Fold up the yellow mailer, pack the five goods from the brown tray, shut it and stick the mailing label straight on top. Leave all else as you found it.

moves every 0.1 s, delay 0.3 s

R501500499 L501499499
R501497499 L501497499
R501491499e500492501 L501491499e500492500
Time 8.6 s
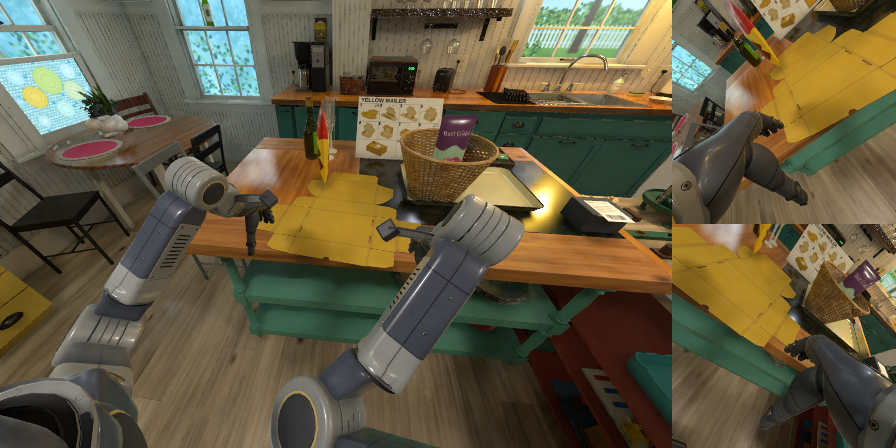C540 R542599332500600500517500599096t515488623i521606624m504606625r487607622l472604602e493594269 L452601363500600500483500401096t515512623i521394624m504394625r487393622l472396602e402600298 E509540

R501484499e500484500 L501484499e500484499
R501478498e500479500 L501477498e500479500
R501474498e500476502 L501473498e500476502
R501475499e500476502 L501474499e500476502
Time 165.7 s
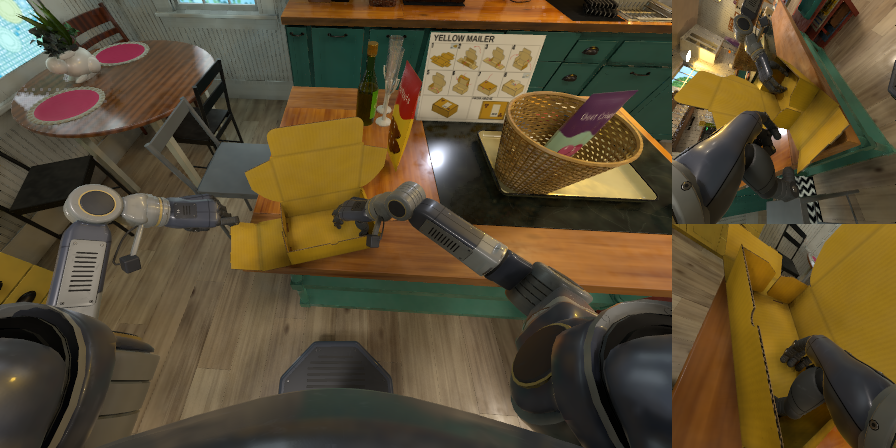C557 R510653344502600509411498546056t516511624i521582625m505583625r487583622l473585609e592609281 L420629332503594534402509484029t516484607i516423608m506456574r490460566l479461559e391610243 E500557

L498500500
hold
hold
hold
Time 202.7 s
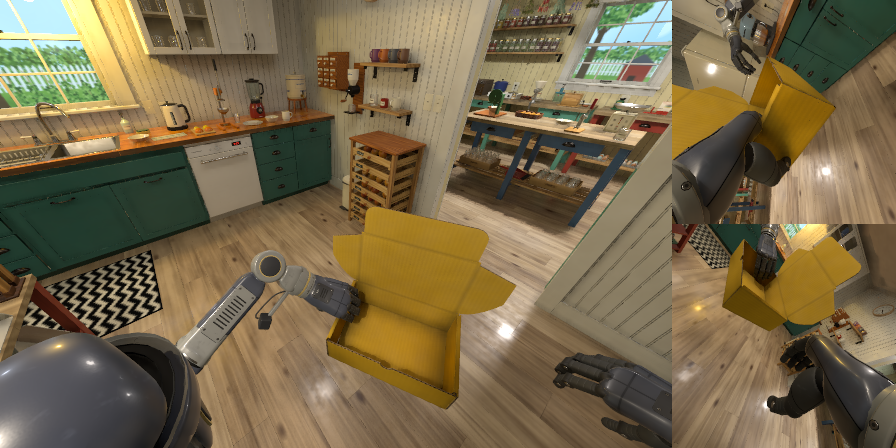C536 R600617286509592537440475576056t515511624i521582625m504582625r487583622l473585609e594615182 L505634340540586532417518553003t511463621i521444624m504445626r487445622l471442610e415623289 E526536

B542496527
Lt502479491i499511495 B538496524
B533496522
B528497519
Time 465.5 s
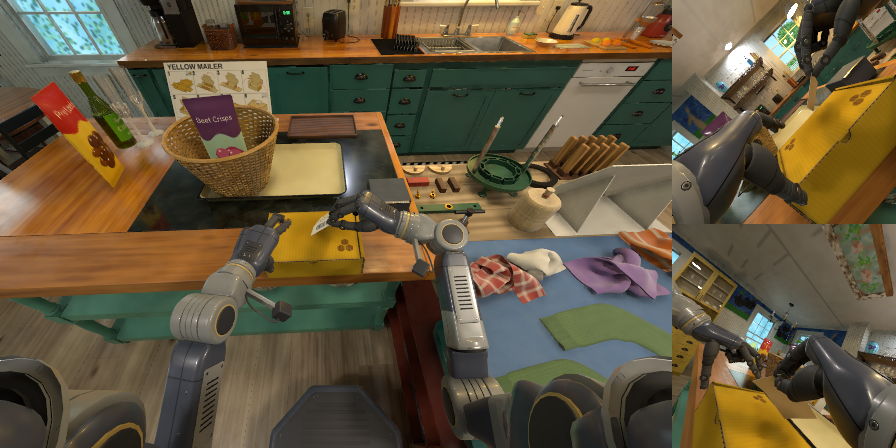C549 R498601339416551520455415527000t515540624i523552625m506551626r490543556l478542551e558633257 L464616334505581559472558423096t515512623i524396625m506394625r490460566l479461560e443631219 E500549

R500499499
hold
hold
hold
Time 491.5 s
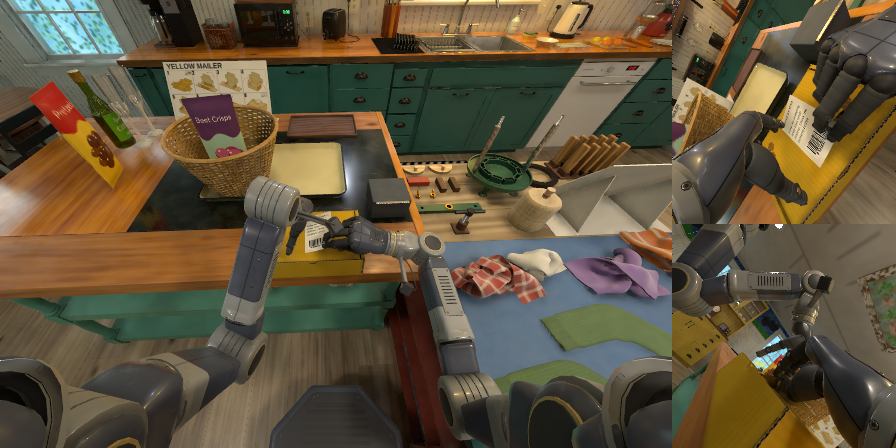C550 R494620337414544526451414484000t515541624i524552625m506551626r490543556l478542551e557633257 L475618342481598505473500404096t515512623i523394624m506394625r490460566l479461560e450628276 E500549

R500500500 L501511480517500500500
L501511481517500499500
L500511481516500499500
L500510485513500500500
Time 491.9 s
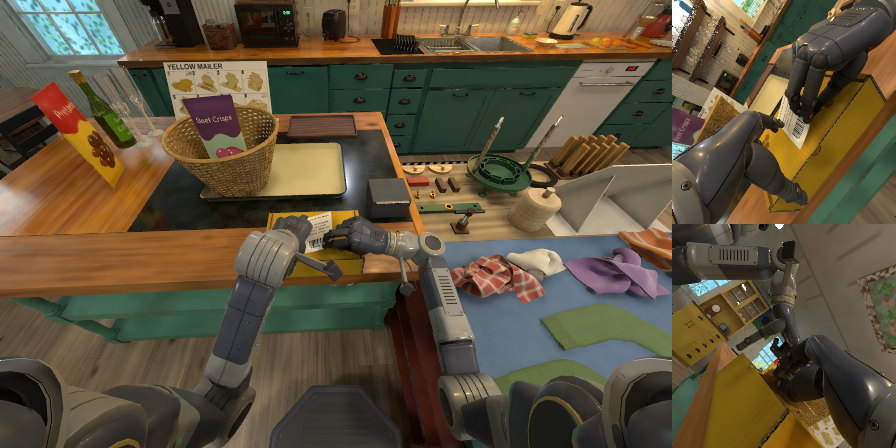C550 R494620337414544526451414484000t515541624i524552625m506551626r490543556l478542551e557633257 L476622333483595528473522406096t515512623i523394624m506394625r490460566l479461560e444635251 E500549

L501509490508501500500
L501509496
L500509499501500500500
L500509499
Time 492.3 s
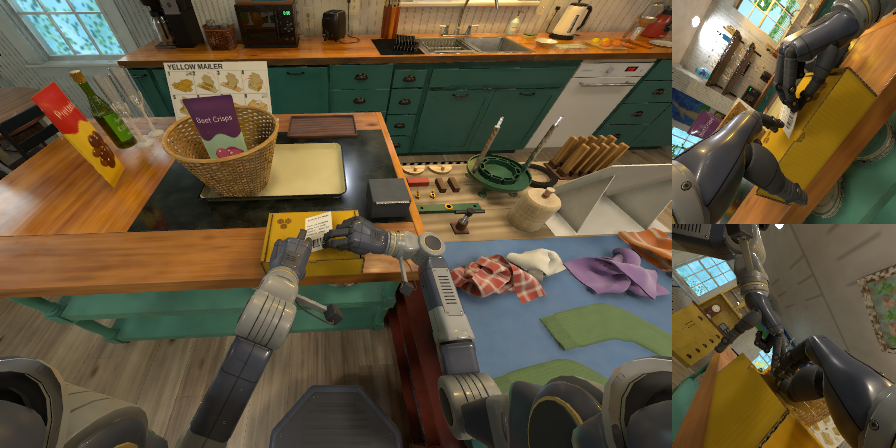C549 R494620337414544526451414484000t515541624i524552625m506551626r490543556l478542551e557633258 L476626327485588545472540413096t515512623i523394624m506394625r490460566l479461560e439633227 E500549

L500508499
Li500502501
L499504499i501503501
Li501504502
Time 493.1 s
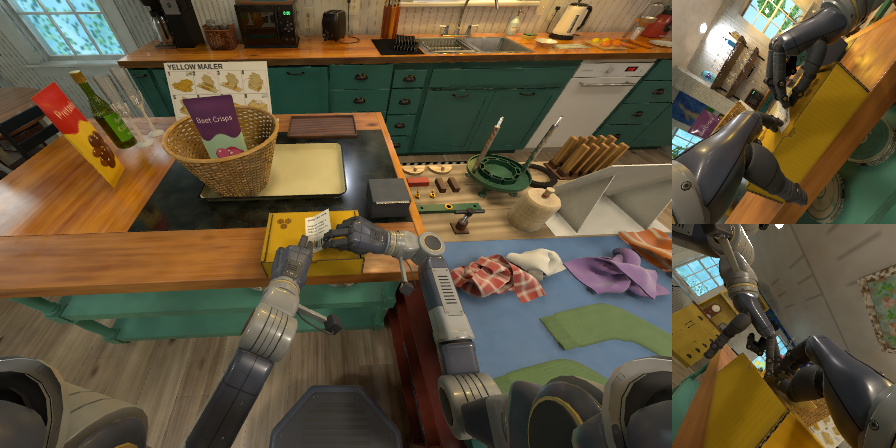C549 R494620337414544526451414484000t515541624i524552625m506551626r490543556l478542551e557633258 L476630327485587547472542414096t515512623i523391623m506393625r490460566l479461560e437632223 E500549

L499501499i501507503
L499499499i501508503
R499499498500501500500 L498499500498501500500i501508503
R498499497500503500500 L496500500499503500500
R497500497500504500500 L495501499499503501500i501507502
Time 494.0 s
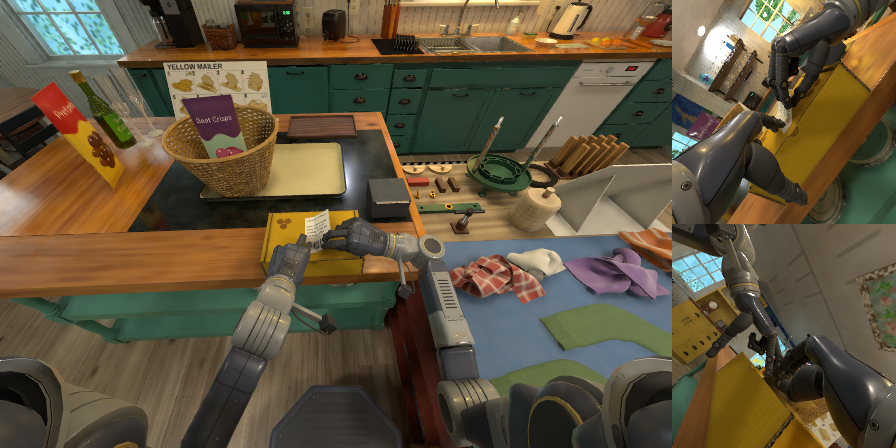C549 R494620337415544529450414486000t515541624i524552625m506551626r490543556l478542551e556634255 L475629327487587547469542414096t515512623i525395624m506393625r490460566l479461560e438632222 E500549

L499506499i499504501
L499507499
hold
hold
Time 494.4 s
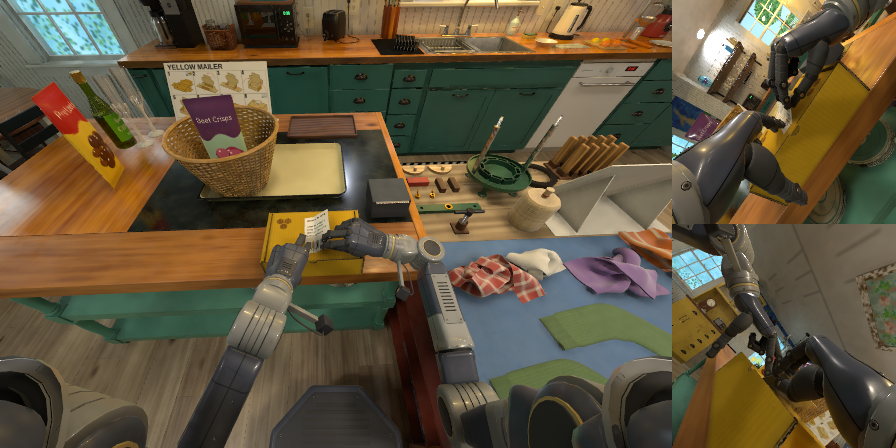C549 R493620337416544530450414487000t515541624i524552625m506551626r490543556l478542551e556634254 L474629328488587548468542415096t515512623i524395625m506393625r490460566l479461560e437631221 E500549

Rt502512496i498493498m500496498
hold
Li501503501
hold
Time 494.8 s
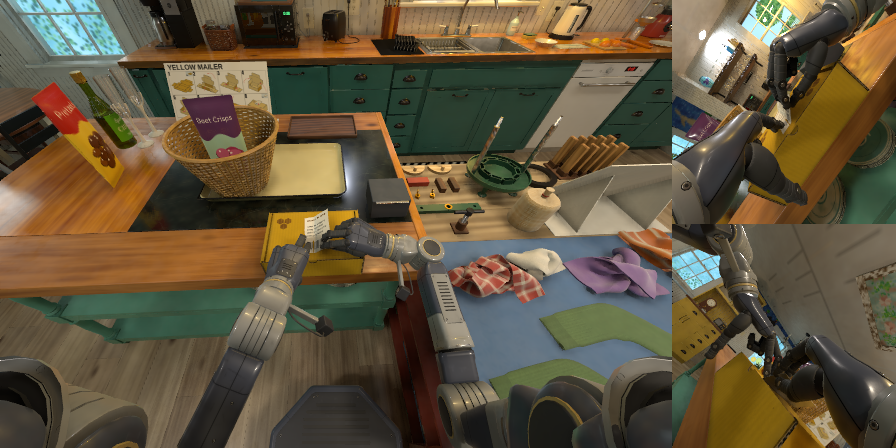C549 R493620337416544530450414487000t515541624i524552625m506551626r490543556l478542551e556634255 L474629328488586549468543416096t515512623i523395625m506393625r490460566l479461560e437631221 E500549

hold
hold
hold
Li501503501
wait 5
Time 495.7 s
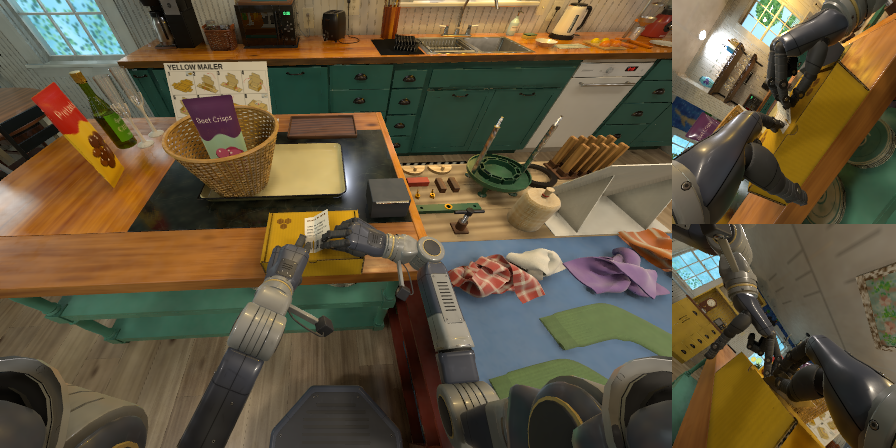C549 R493620337416544530450414487000t515541624i523552625m506551626r490543556l478542551e556634255 L474629328488586549468543416096t515512623i524394624m506393625r490460566l479461560e437631220 E500549

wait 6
Li502503500
hold
hold
Li501502500
Li501501500
hold
Li501500499
hold
Li501499499
hold
Li501498499
hold
hold
L499505500i502498499
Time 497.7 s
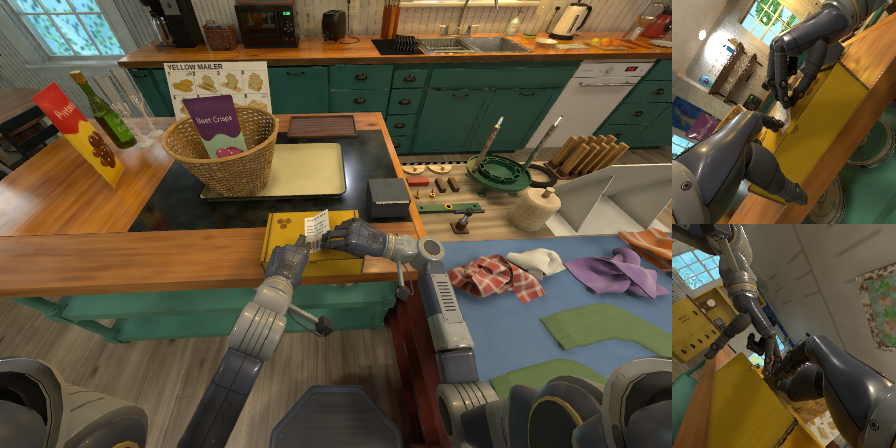C549 R493620337416544530450414487000t515541624i523552625m506551626r490543556l478542551e556634255 L474629328488587549468543416096t515512623i524394624m506393625r490460566l479461560e437631220 E500549

Ri498492496
hold
hold
Li502498498
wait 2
Li501498499
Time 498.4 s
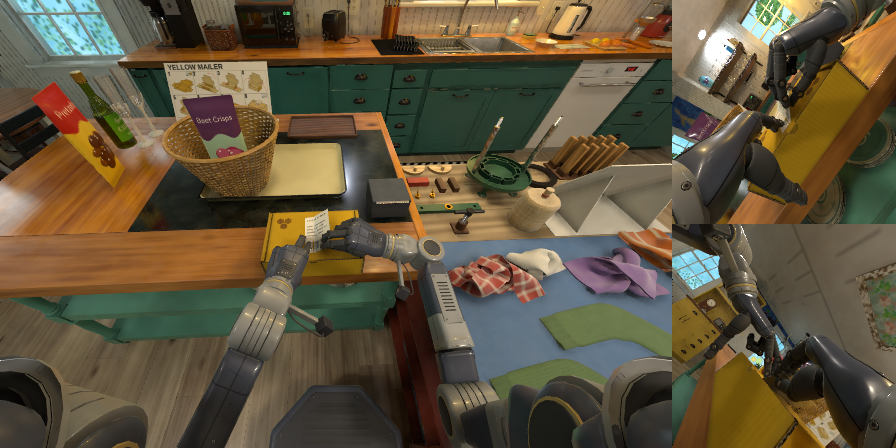C549 R493620337416544530450414487000t515541624i523552625m506551626r490543556l478542551e556634255 L474630328488587548468543415096t515512623i524391623m506393625r490460566l479461560e437631220 E500549

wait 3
R500499500t501509497i499494498m500497499
R500498500t500503499i500498499m500499499
R501498500t500499500i500501500m500501500
R501497499t500498500i500502500m500502500 Li501499499
R502497499t500497500i500503500m500504500
R503498499t500496500i500505500m500505500 Li501500499
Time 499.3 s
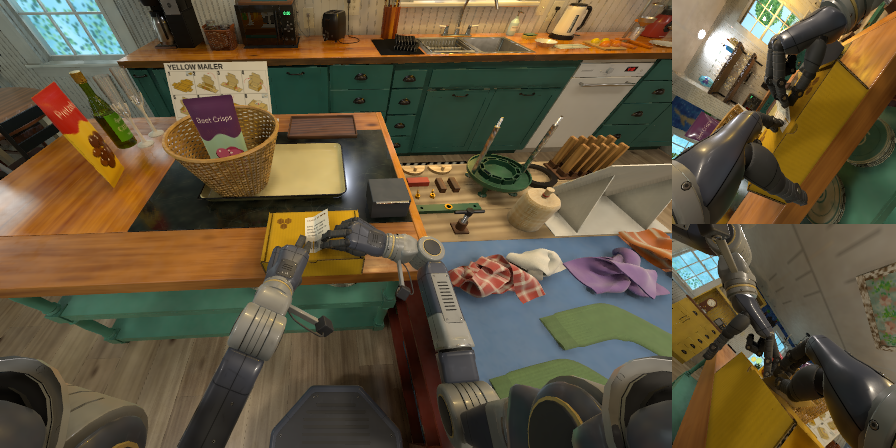C549 R493619337416545530450414487000t515540624i524553625m506552626r490543556l478542551e556634255 L474630328488587548468543415096t515512623i524391623m506393625r490460566l479461560e438631220 E500549

R506498498t500492499i500509500m500510499r500498504l500498504
R510498497t500492499l500499503
R512498496t499493499m500506500r500498507l501498506
R511499496t499495500r500500504l500499503 Li500501500
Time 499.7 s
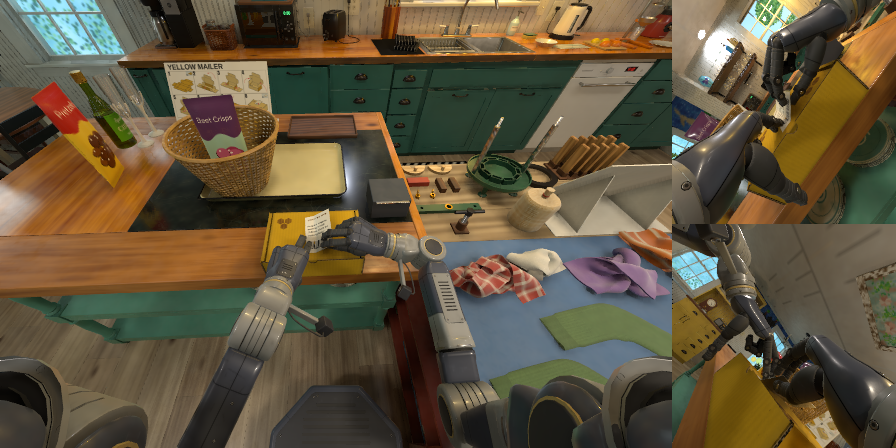C549 R494619336416544530450414486010t515533625i524558625m506558625r490543556l478542551e556634254 L475630328488587548468543415096t515512623i525391623m506393625r490460566l479461560e438631220 E500549

R510499496r500500504l500500503 Lm500501501
R510499496t500499500l500500502
R510499496r500500502
R510499496t500501500r500500502
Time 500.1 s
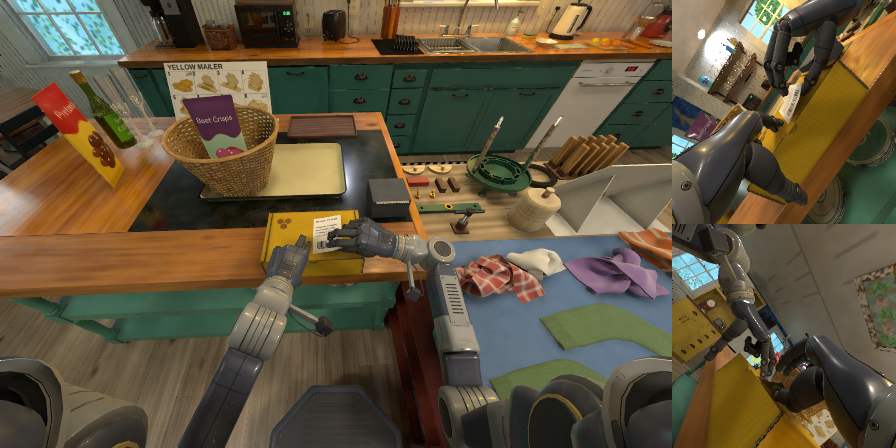C549 R499618335416544530450414487022t515526624i524563625m506564625r490541563l478540557e556634253 L474630328488587548468543415096t515512623i524391623m506393625r490460566l479461560e437631220 E500549

R510499496t500502501l501500501 Lm500502500
R510499496r500499501 Li500501500
Rt500503500r500499501
R501500499l500499501
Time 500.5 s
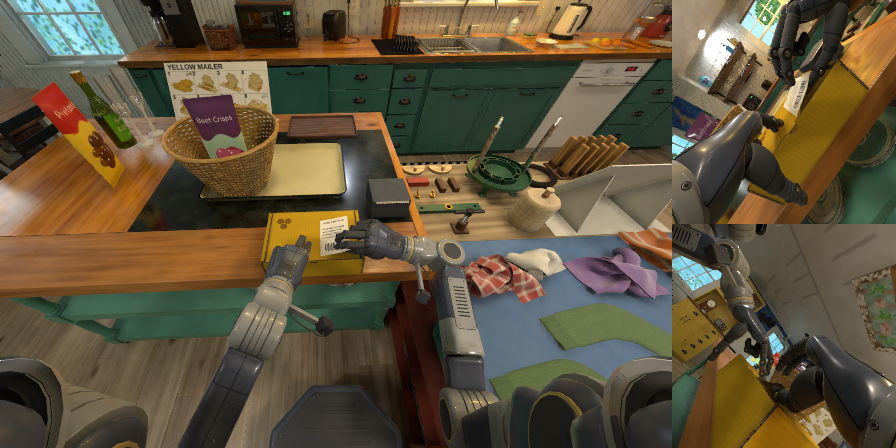C549 R503618334416544530450414487022t515526624i524563625m506564625r490541565l478540558e556635252 L474630328488587548468543415096t515512623i524391623m506393626r490460566l479461560e437631220 E500549

Li501501500
Rt500501500
hold
L499503499
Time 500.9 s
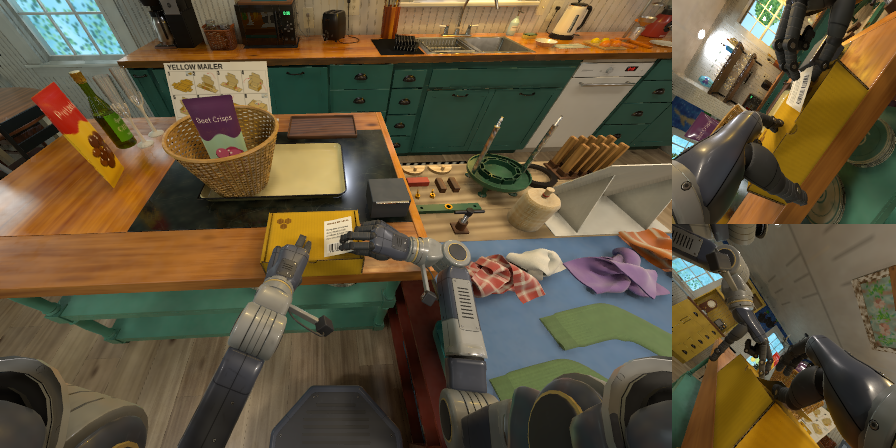C549 R506618333416544530450414487019t515529624i524563625m506564625r490540566l479539559e556635252 L474630328488587548468543415096t515512623i524391623m506393625r490460566l479461560e437631220 E500549

L499498499
R499499499 L499492499
R494499501 L499488500499500500500
R488499502 L500486501500500499500i500498499m500499500
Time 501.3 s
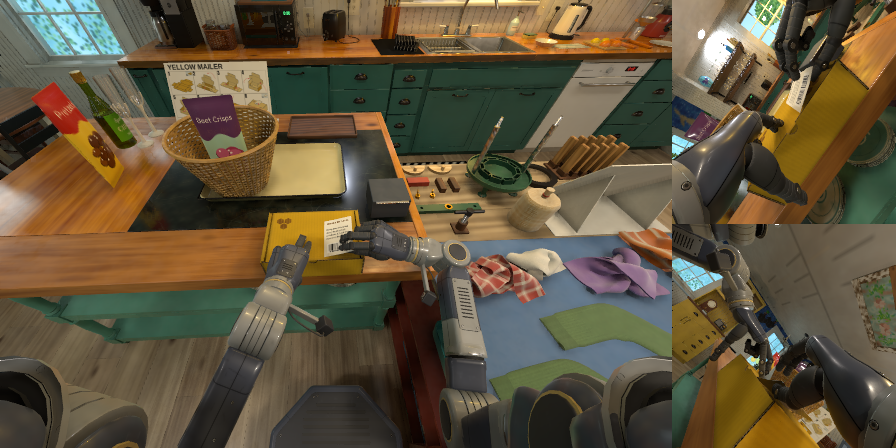C549 R506618333416544530450414487019t515530624i524563625m506564625r490540566l479539560e556635252 L474629328487587548468542415096t515512623i524392623m506394625r490460566l479461560e438631221 E500549

R486500503 L500488505503501497500i499498499
R486500503 L500491509505501494500
R486500503 L500494512506501493500
R487500503 L501495512507501493500
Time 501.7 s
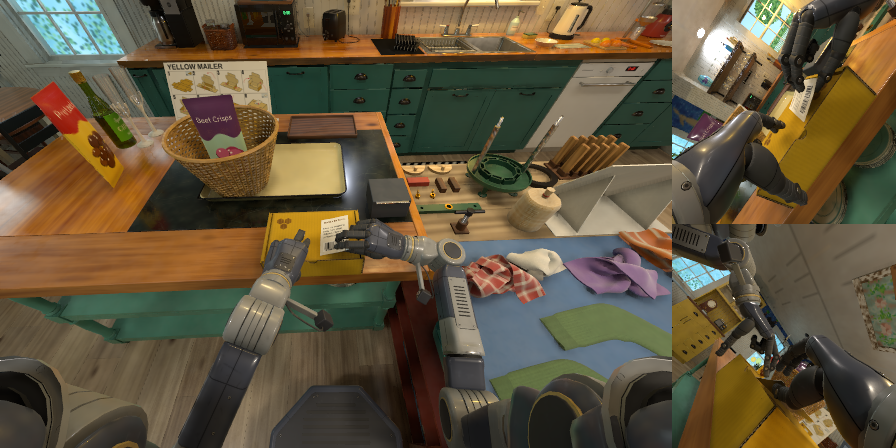C549 R501618334416544530450414486019t515530624i524563625m506564625r490540566l479539560e556634252 L474624329489587549468544416096t515512623i524397625m506394625r490460566l479461560e439633225 E500549

R489500502 L500497507
R490501502
R491502502t501499500 L500499499
R492502502
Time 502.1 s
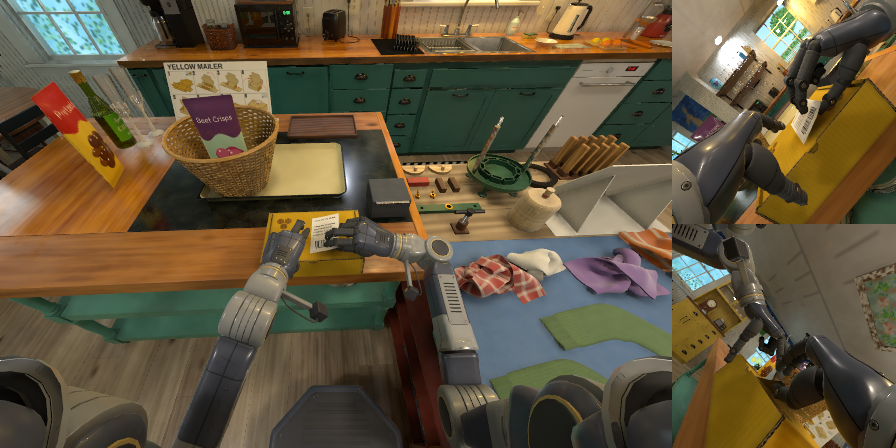C549 R496618336416544530450414487019t515530624i524563625m506564625r490540566l479539560e556634254 L475622334498583555472553420096t515512623i523398625m506394625r490460566l479461560e439632224 E500549

R495501500
hold
hold
Rt499500500
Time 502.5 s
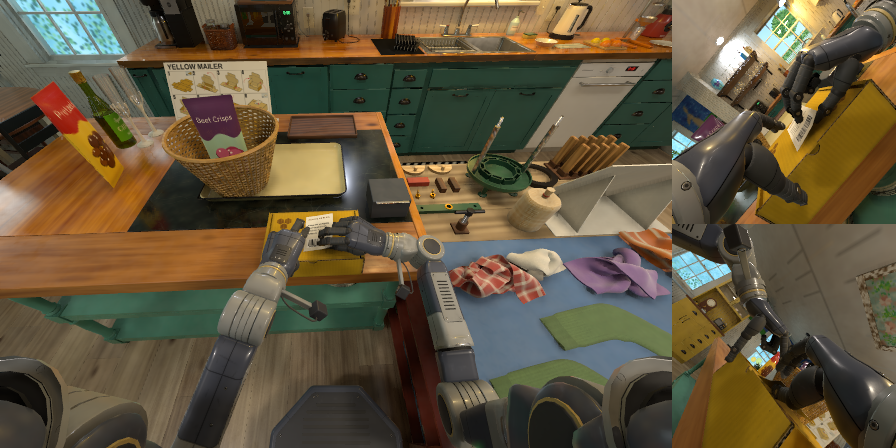C549 R492619337416544530450414486019t516529624i524563625m506564625r490540566l479539560e556634255 L475622334498583556472553420096t515512623i523398625m506394625r490460566l479461560e440633224 E500549

hold
hold
L501500499
hold
Rt500501500
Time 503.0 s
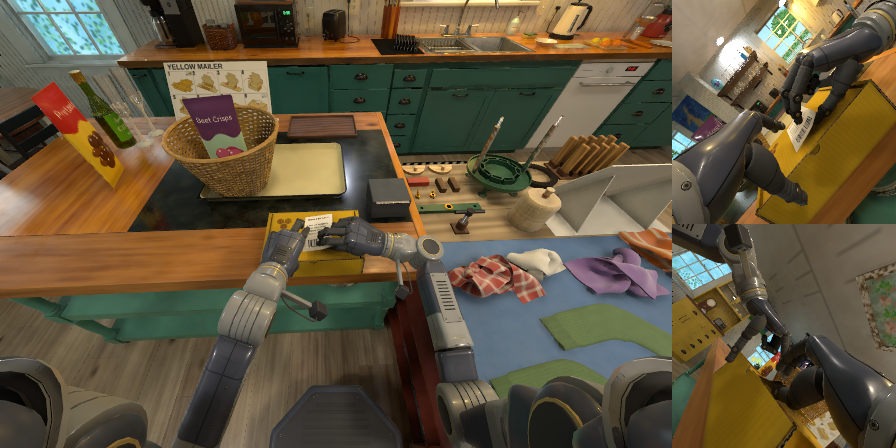C549 R492619337416544530450414487019t515529624i524563625m506564625r490540566l479539560e556634255 L475622334498583556472553420096t515512623i523398625m506394625r490460566l479461560e440633224 E500549

hold
hold
hold
hold
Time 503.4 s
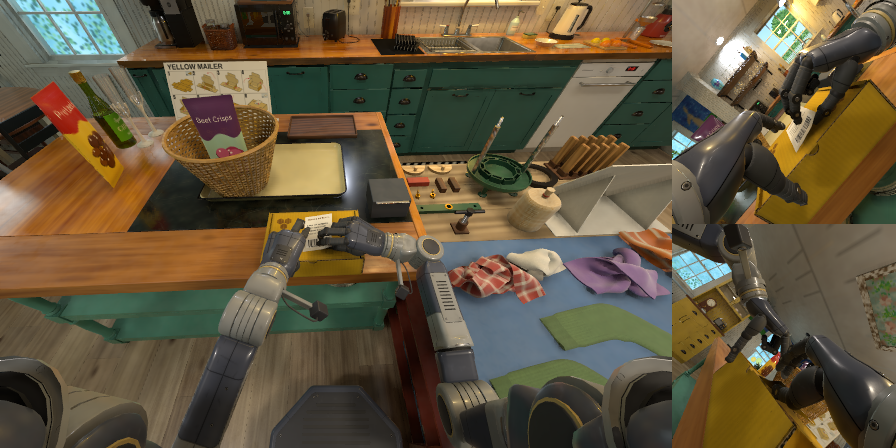C549 R492619337416544530450414487019t515529624i524563625m506564625r490540566l479539560e556634255 L475622334498583556472553420096t515512623i523398625m506394625r490460566l479461560e439633224 E500549

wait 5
Rt500499501
hold
Rt500499500
hold
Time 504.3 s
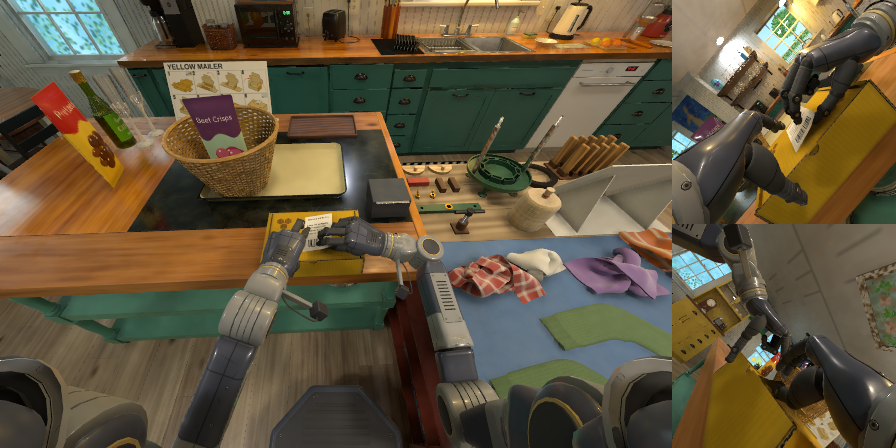C549 R492619337416544530450414487019t515530624i524563625m506564625r490540566l479539560e556634255 L475622334498583556472553420096t515512623i523398625m506394625r490460566l479461560e439633224 E500549

hold
hold
hold
hold
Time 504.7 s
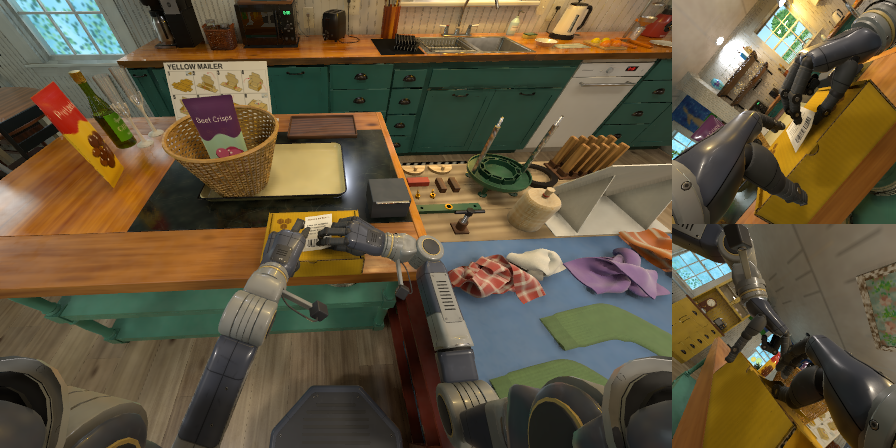C549 R492619337416544530450414487019t515529625i524563625m506564625r490540566l479539560e556634255 L475622334498583556472553420096t515512623i523398625m506394625r490460566l479461560e439633224 E500549

hold
Rt500501500
hold
hold
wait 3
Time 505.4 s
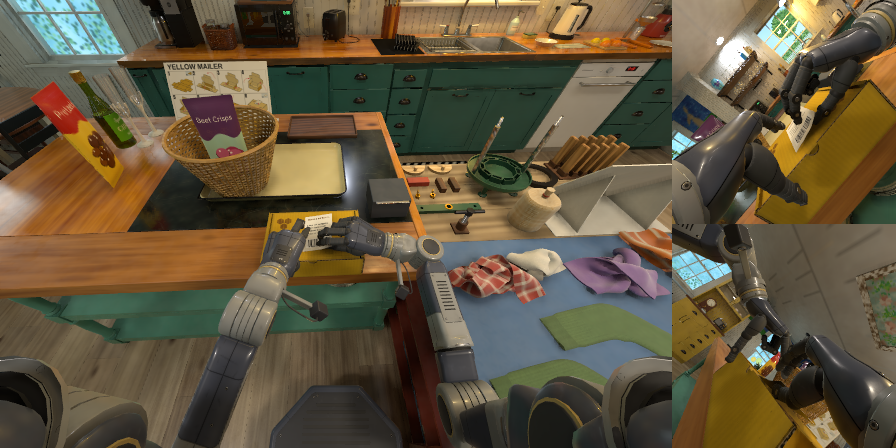C549 R492619337416544530450414487019t515529624i524563625m506564625r490540566l479539560e556634255 L475622334498583556472553420096t515512623i523398625m506394625r490460566l479461560e439633224 E500549

hold
hold
Rt500499500
hold
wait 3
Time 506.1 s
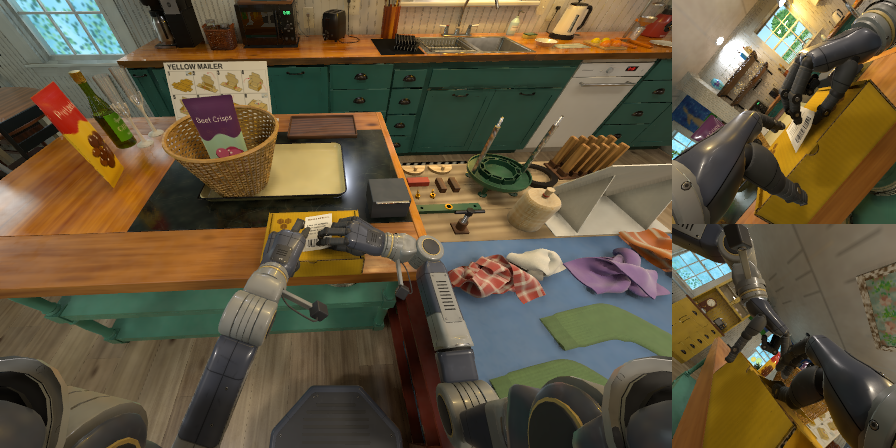C549 R492619337416544530450414487019t515529624i524563625m506564625r490540566l479539560e556634255 L475622334498583556472553420096t515512623i523398625m506394625r490460566l479461560e439633224 E500549

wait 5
Rt500501500
Rt500501499
hold
hold
hold
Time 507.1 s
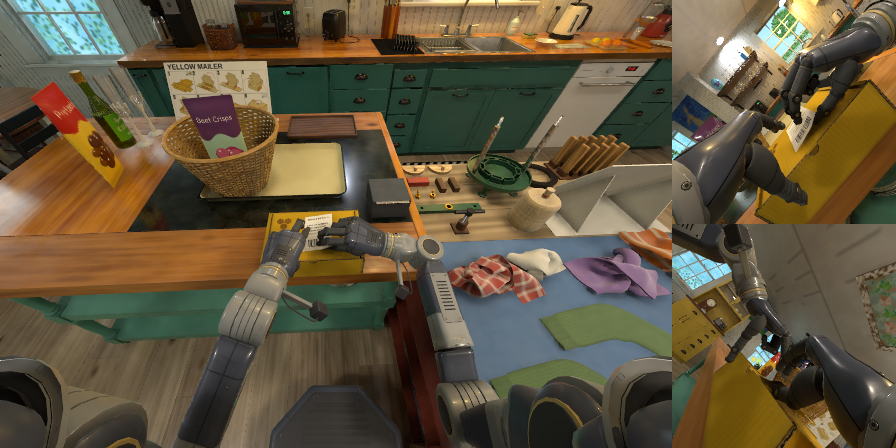C549 R492619337416544530450414487019t515529624i524563625m506564625r490540566l479539560e556634255 L475622334498583556472553420096t515512623i523398625m506394625r490460566l479461560e439633224 E500549

hold
Rt499499501
hold
hold
hold
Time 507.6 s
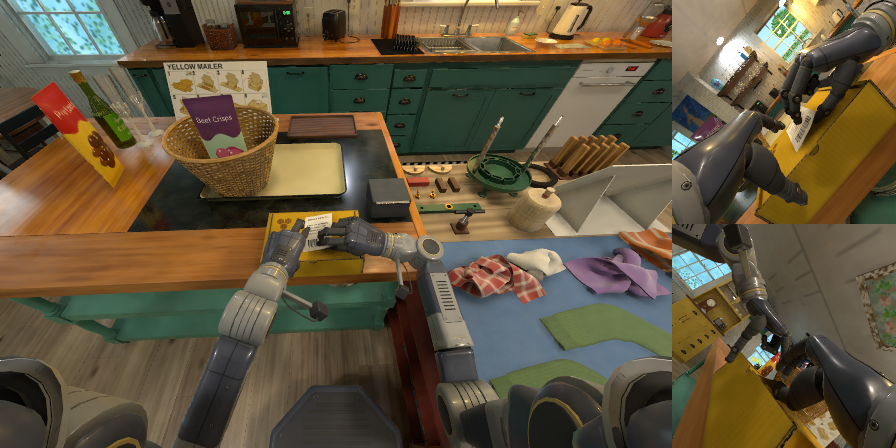C549 R492619337416544530450414487018t515530624i524563625m506564625r490540566l479539560e556634255 L475622334498583556472553420096t515512623i523398625m506394625r490460566l479461560e439633224 E500549

hold
Rt501500500
Rt501501500
hold
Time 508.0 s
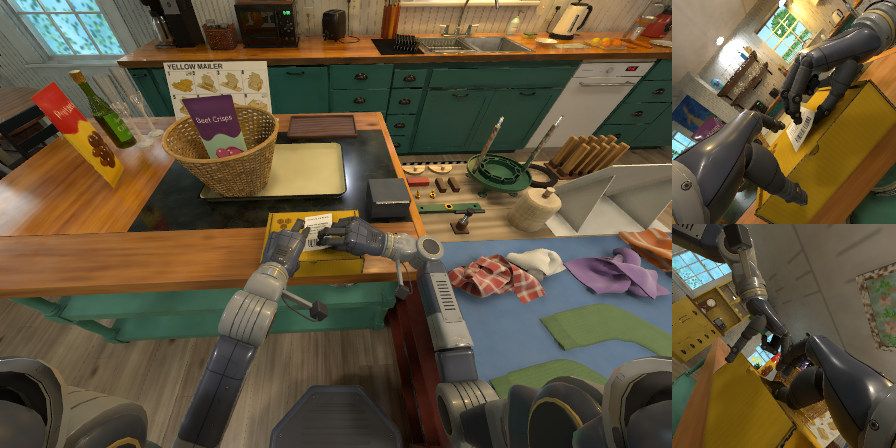C549 R492619337416544530450414487020t514529625i524563625m506564625r490540566l479539560e556634255 L475622334498583556472553420096t515512623i523397625m506394625r490460566l479461560e439633224 E500549

hold
hold
hold
hold
hold
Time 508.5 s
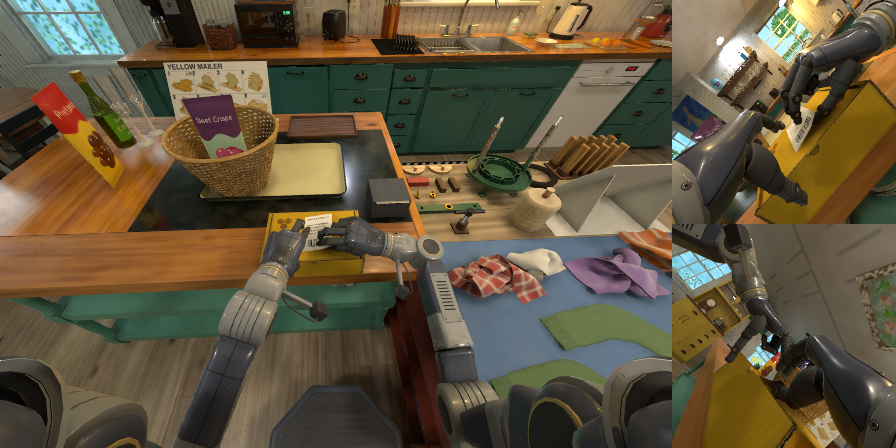C549 R492619337416544530450414487019t515530624i524563625m506564625r490540566l479539560e556634255 L475622334498583556472553420096t515512623i523397625m506394625r490460566l479461560e439633224 E500549

hold
Rt500499500 L504501503495501496500
L507504506489503493500
L508505506488504493500
L507505504490503495500
L506506502494502497500
L504507500
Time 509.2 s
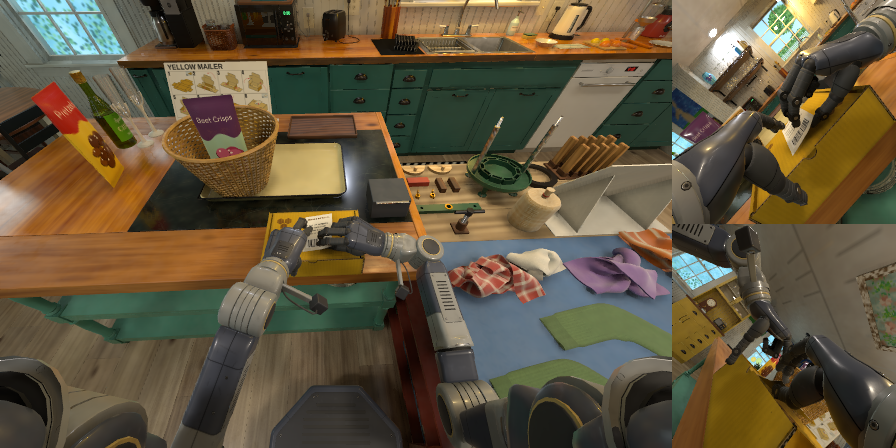C549 R492619337416544530450414487019t515529624i524563625m506564625r490540566l479539560e556634255 L478623336505588546473546415096t515512623i523397625m506394625r490460566l479461560e442634233 E500549

L502507499
L501507498
L500507499
L500507499
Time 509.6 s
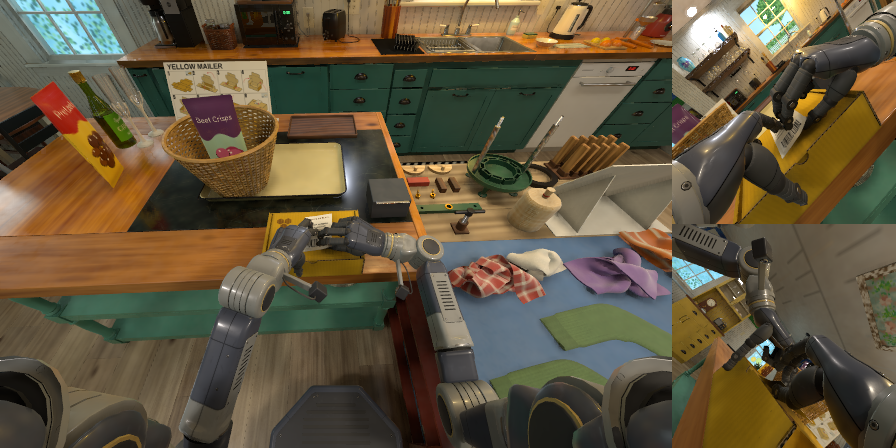C549 R492619337416544530450414487019t515529624i524563625m506564625r490540566l479539560e556634255 L480626336509591539472540413096t515512623i523397625m506394625r490460566l479461560e442635235 E500549

L499507499
L499509499i501497499
Rt501501500 L500508500
hold
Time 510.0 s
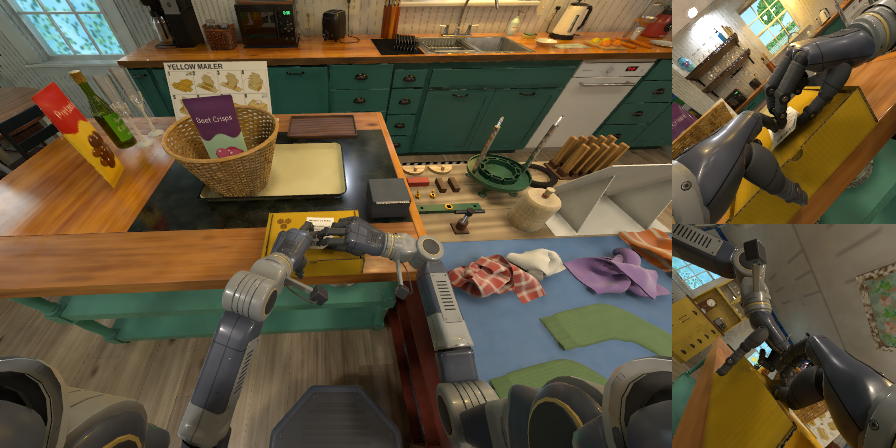C549 R492619337416544530450414487020t515528625i524563625m506564625r490540566l479539560e556634255 L480629336510591541472542413096t515512623i523396625m506393625r490460566l479461560e442634232 E500549

Lm500504501
Rt501502499
Li500501500m500505501
Li500502501m500505502
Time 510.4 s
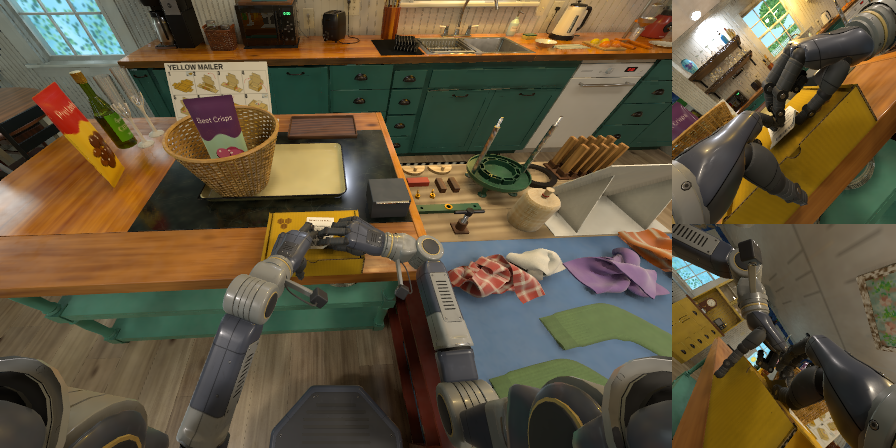C549 R492619337416544530450414486020t515528625i524563625m506564625r490540566l479539560e556634255 L480629337510590542472543414096t515512623i524392624m506391624r490460566l479461560e442634232 E500549

Lm500506502
hold
Lm500506502
L500503500i500502501m500507502
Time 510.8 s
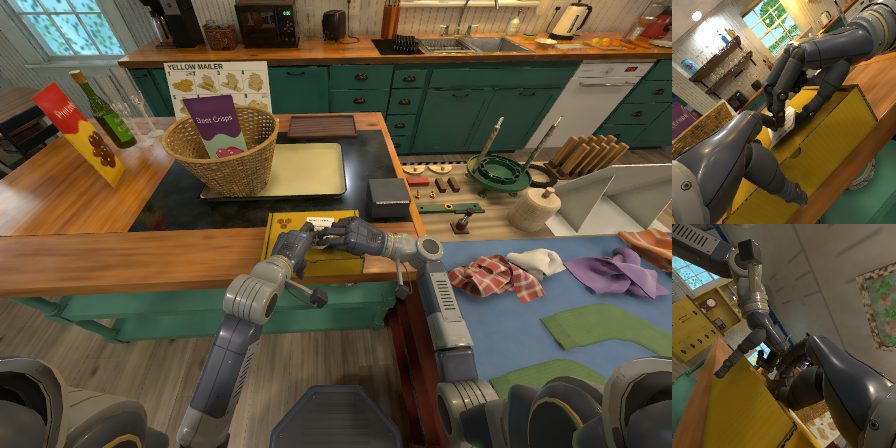C549 R492619337416544530450414486019t515529624i524563625m506564625r490540566l479539560e556634255 L480629337510590542472543414096t515512623i524393624m506391624r490460566l479461560e442634231 E500549

Rt501501500 L500501499496499501500
R501499501500498500500 L501501499497497501500m500507502
R503499501500496500500 L502502498498495501500i500502500
R503499501501494500500 L502503498498495500500
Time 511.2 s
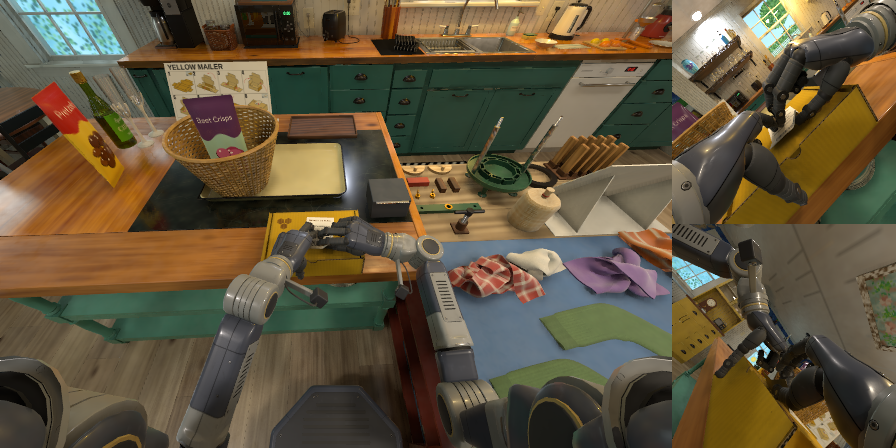C549 R492619337416544530450414486019t515529624i524563625m506564625r490540566l479539560e556634255 L480629337510590541473543414096t515512623i524394624m506392625r490460566l479461560e442634233 E500549

R502499501501495500500 L502503498498495500500m500507501
R501499500500497500500t499500501 Li500499500m500506501
hold
L500504498498499501500i500498499
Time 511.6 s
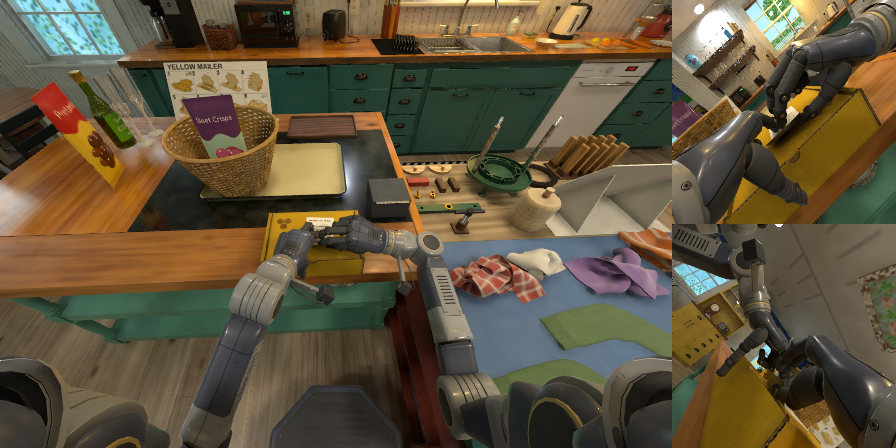C549 R493619338414544526451414483018t516530624i524563625m506564625r490540566l479539560e557633259 L481629336508591541477542412096t515512623i524396625m507393626r490460566l479461560e441634233 E500549

R500500500t499499500
Lm500507500
Li500498499
Rt499498500 L499503498
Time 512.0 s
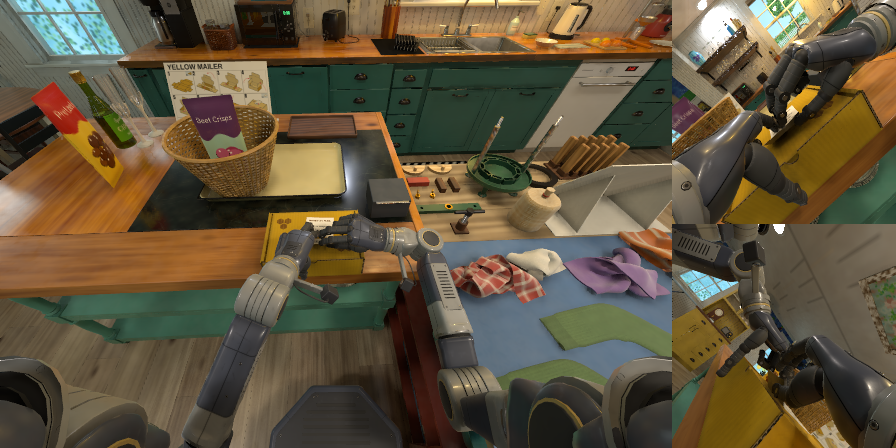C549 R493619338413544523452414482018t515530625i524563625m506564625r490540566l479539560e558633260 L481629336506591541480542411096t515512623i524395625m507393626r490460566l479461560e441635234 E500549

Lm499506501
R500500499t499497500 Li500497499
R500501499
Rt499497500 Li500497498
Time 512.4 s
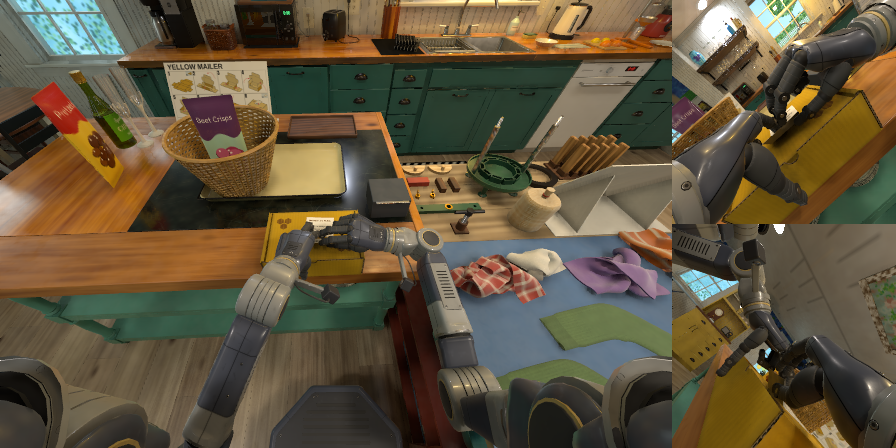C549 R493619338413544523452414482017t515531624i524563625m506564625r490540566l479539560e558633260 L481629336506591541480542411096t515512623i524396625m507394625r490460566l479461560e441635234 E500549

hold
Rt500500501 Li500499499m500505501
hold
hold
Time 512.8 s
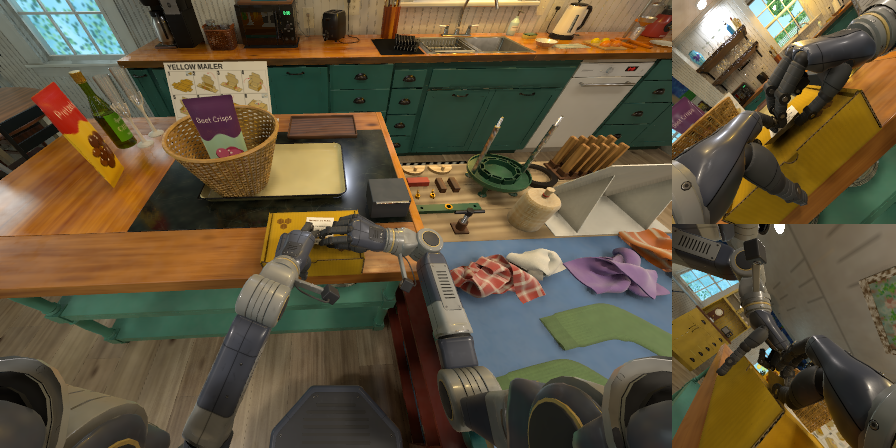C549 R494619338413544523452414482019t515529624i524563625m506564625r490540566l479539560e558633260 L481629336506591541480541411096t515512623i524394624m506394625r490460566l479461560e441635234 E500549

hold
Li501497498
Li501496498
Rt500500499 Lm499505502
